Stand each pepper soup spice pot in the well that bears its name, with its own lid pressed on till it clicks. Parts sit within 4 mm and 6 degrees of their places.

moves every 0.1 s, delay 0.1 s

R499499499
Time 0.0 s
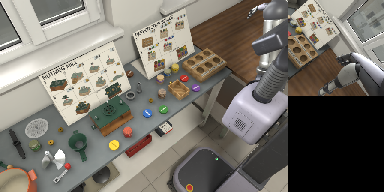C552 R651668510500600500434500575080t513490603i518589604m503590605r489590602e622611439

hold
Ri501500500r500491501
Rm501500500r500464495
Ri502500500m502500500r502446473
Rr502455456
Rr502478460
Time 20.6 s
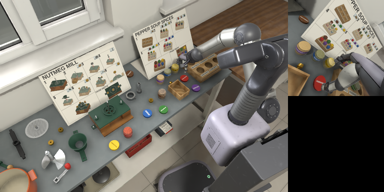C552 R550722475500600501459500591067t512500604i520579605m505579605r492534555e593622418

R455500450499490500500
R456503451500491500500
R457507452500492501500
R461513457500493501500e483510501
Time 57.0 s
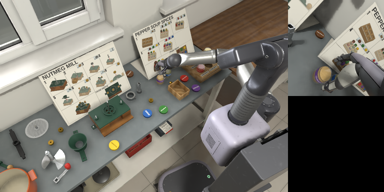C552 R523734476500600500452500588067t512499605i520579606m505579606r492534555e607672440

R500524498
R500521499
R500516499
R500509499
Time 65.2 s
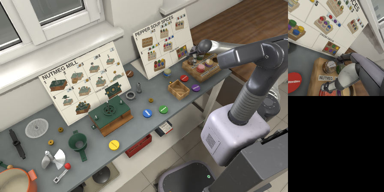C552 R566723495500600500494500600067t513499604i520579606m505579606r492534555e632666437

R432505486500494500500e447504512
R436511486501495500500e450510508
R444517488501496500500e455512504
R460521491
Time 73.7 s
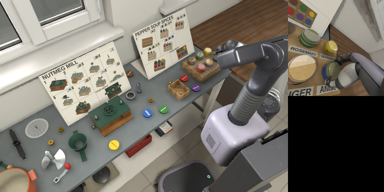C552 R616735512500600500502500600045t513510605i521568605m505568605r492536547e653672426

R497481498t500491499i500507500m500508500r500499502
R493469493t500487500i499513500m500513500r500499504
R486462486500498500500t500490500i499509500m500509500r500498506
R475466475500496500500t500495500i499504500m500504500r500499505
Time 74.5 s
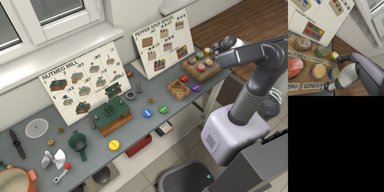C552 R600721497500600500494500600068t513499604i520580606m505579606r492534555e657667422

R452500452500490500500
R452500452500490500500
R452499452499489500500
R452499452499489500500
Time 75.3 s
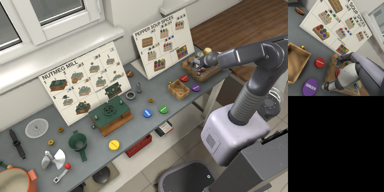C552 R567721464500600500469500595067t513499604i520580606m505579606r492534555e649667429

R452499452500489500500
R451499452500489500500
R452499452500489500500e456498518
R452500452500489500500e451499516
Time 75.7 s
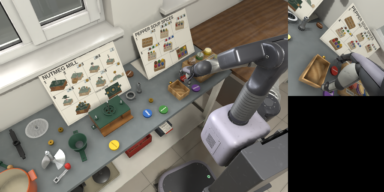C552 R550721448500600500456500590067t513499604i520580606m505579606r492534555e635665436

R453501452499490500500e449501514
R455504455499491500500
R459506459500493501500
R469509469500495501500
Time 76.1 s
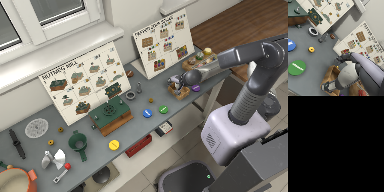C552 R534722433500600500447500585067t513499604i520580606m505579606r492534555e617665440

R479510478
R489507489500498500500
R495503495
hold
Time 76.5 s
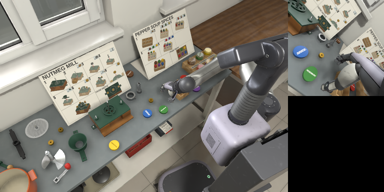C552 R529724427500600500444500583067t513499604i520580606m505579606r492534555e609666440

R500500499
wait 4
R499500500
hold
hold
hold
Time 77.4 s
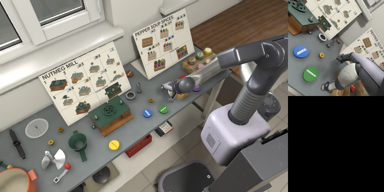C552 R529725427500600500444500583067t513499604i520580606m505579606r492534555e609667440

B500500501
B504504510
B511512527
B517521545
B521526557
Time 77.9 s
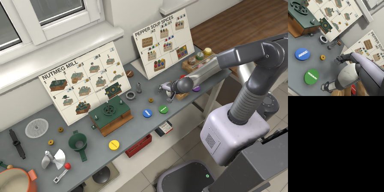C552 R521724426500600500440500580067t513499604i520580606m505579606r492534555e596667444

B523528561
B521526558
B517520547
R502499498 B510512529
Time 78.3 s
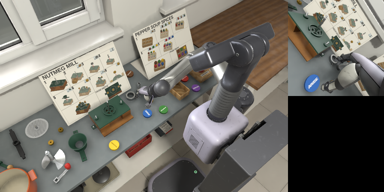C552 R492725418500600500427500568067t513499604i520580606m505579606r492534555e565667448

hold
hold
hold
hold
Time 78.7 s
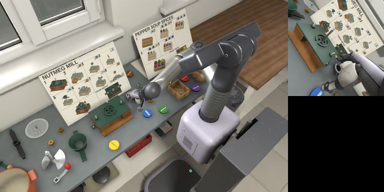C552 R488725415500600500425500566067t513499604i520580606m505579606r492534555e562667448

hold
hold
hold
R496499493500499500500
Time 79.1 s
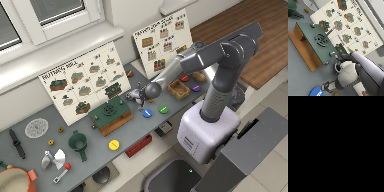C552 R487725415500600500425500566067t513499604i520580606m505579606r492534555e562667448

R491500485500498500500
R484500473500496500500
R478500462500495500500
R473499453500493500500e455504479
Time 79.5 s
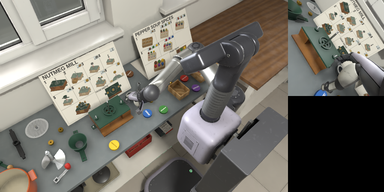C552 R483725408500600500423500563067t513499604i520580606m505579606r492534555e554666446

R469499446500491500500e452505475
R467500444500490500500e452508471
R467502443500490500500
R467509444500490501500
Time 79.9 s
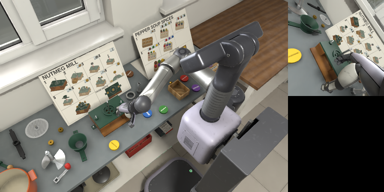C552 R472725389501600500416501554067t513499604i520580606m505579606r492534555e537668436

R469515446500490501500
R474524454500492501500
R480531464500494500500
R488531478e486520480
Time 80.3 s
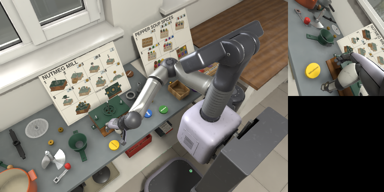C552 R462733373501600500411500546067t513499604i520580606m505579606r492534555e525673424

R494525489
R498515496
hold
hold
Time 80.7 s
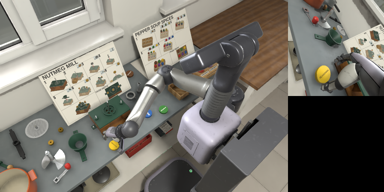C552 R460739370501600500410500545067t513499604i520580606m505579606r492534555e523677420

hold
R500507500
R500514500
R500521500
R501523500
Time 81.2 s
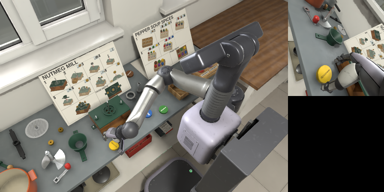C552 R460742370500600500411500545067t513499604i520580606m505579606r492534555e523679420

R501520500
R501515500
R500509500
hold
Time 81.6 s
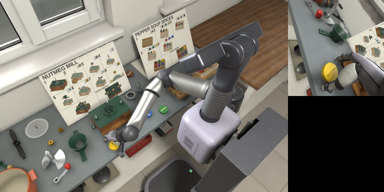C552 R460749370501600500411500545067t513499604i520580606m505579606r492534555e523681419

hold
hold
Rt500504500i500497500m500496500
Rt500512500i500489500m500489500
Rt500512500m500488500
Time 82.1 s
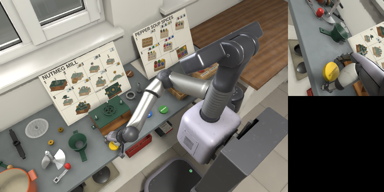C552 R460750370500600500411500545060t513503605i520576606m505575606r492534555e523682419

Rt500512500i500490500m500488500
Rt500511500i500489500m500488500
Rt500506500i500498500m500497499
Rt501522496i499492499m500491497r500500498
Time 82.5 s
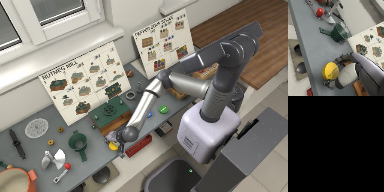C552 R460750370500600500411500545046t513508605i520567606m505567606r492534555e523682419

Rt503537489i498486497m500485494
R501498500t503540487i498482496m500481494r500500497
R501491500t503540486i498479495m500478493
R501482501m500477493r500500498
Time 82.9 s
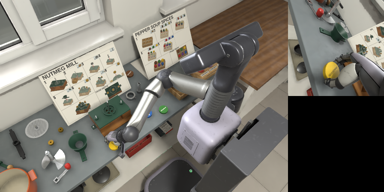C552 R460749370500600500411500545044t513512605i520568605m505569605r492534552e523681419

R504468504r500500498e505486511
R509458509500501500500t504539486r500500498
R517451519500502500500
R525452528500504500500r500500498
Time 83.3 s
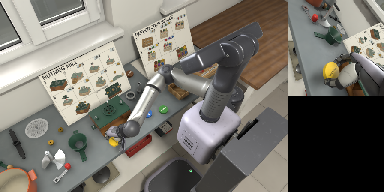C552 R463736373500600500411500545044t512511605i521567605m505568605r492534550e526675424

R534461537500505500500e533478537
R540471543500506500500e541482538
R543482548500507500500t505540486r500501499e547488538
R545490550500508499500e553490537
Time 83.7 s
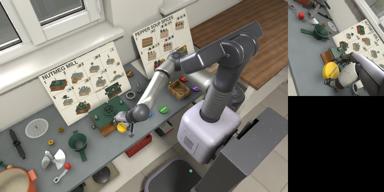C552 R476725387499600500414500551044t513511605i521567605m505568605r492534549e539668437

R545495551500508499500e557493533
R546499550500508499500e561495529
R546500550500508499500r500501499e566497524
R546500550500509499500e568498518
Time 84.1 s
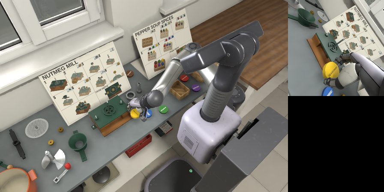C552 R491724405500600499419500559044t514511605i521567605m505568605r492535548e560666448

R545500550501509500500e572498513
R545499550501509500500e574499506
R545500549501509499500e575500500
R545500550500510499500e575504492
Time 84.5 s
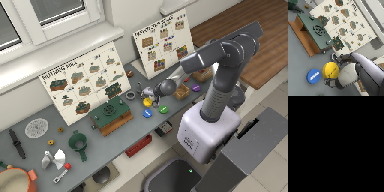C552 R507724423500600500426500568044t514511605i521567605m505568605r492536547e586665451

R545500550500510499500
R545500550500510500500
R545499549500510500500
R545499549500510500500
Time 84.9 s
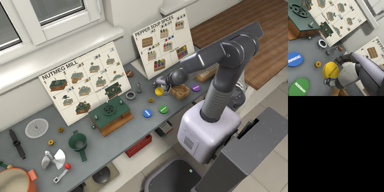C552 R523724440500600500435500576044t514511605i521567605m505568605r492536547e611667444

R545499550500510499500
R545499550501510499500
R545500550501511499500
R545500550500511500500
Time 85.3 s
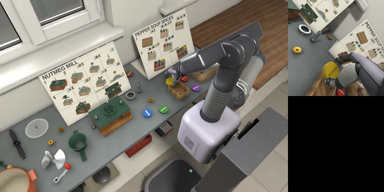C552 R539724458500600500445500583044t514511605i521567605m505568605r492536547e628670433

R545500550500510500500
R545499550500510500500
R545499550501510499500
R544499550501510500500
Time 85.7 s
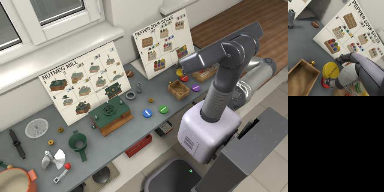C552 R556724475500600500455500589044t514511605i521567605m505568605r492536547e635673424

R544499550501510500500
R545499550500510500500
R545499550500509499500
R545500550500509499500
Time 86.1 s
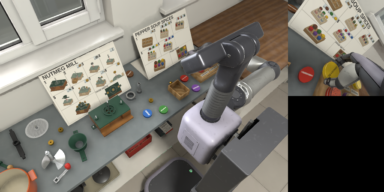C552 R572724493500600499466500594044t514511605i521567605m505568605r492536547e637673422

R544500550501509500500
R544500550501509500500
R544499550501508500500
R544500549501508499500
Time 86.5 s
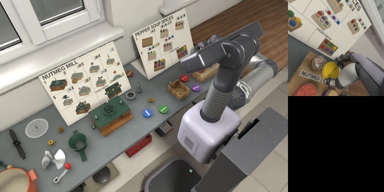C552 R587724510500600500476500597044t514511605i521567605m505568605r492536547e635672426

R542502546501507499500
R538504542501506499500
R529506533501505500500
R519508522
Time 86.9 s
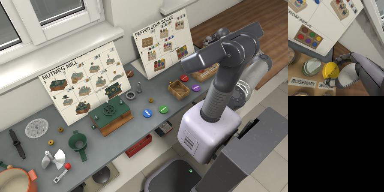C552 R601725526500600500483500599044t514511605i521567605m505568605r492536547e628670432

R510506511
R504503504
R501500501500501500500
hold
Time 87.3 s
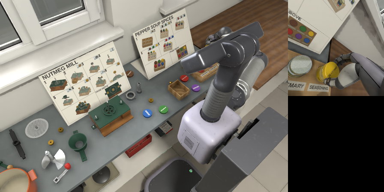C552 R604727529500600500485500599044t514511605i521567605m505568605r492536547e626670434

R499499499
R499500499
R498501499
R498504500
R498505500
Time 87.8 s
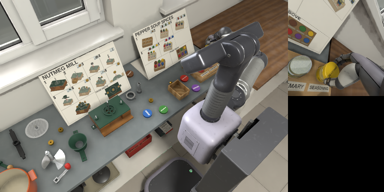C552 R604728529500600500485500599044t514511605i521567605m505568605r492536547e626670435

R499506499
R499505499
R499505499
R499505499
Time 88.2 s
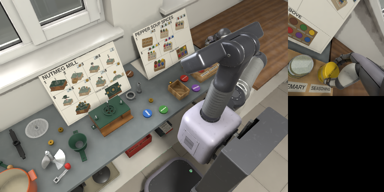C552 R604730529500600500485500599044t514511605i521567605m505568605r492536547e625670435

R499506499
R499506499
R499506499
R500508499t503540486m500479494
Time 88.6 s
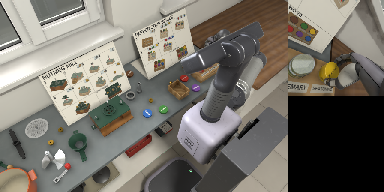C552 R603731529499600500485499599043t514511605i521567605m505568605r492536547e625670435

R500510499
R500512499
R500514499
R500516499
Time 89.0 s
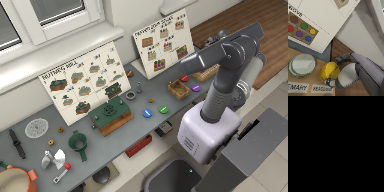C552 R603732529499600501485499599043t513511605i521567605m506568605r492536547e624670436

R499502502500500500500
R500501500499500499500
hold
R500502499
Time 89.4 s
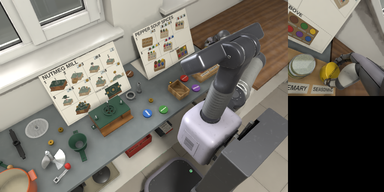C552 R603732529499600501485499599044t513510605i520566605m506567605r492536547e624670436

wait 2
R500502499t503539487i498482496m499480494
R500501498t501520497i499491499m499490498
R500499498499500499500t500499500i500501500m500500501
Rt500498500i500501500m500501500
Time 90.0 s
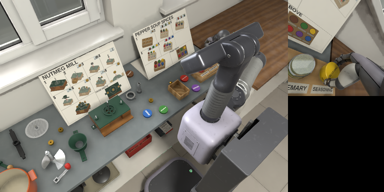C552 R603732529500600501485499599045t513510605i521567605m506568606r492536547e625670435

R499497498t500497500i500502500m501502500
R497491498500499500500t500497499i500503500m500504499
R492484496t500491499i499509500m500509500r500499502
R479478491500498500500t500490499i499512500m500512500r500499504
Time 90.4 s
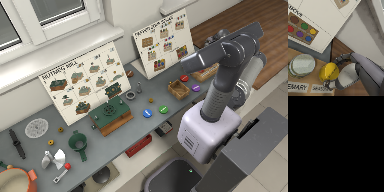C552 R603730529500600500485500599054t513505604i521572605m506573605r492535547e625670435

R464476485500497500500t500493500i499507500m499507500r500498505
R451480478500496500500m499502500r500499505
R444485472500495500500t500501501r500499504
R441491468500494500500m500499500r500500503
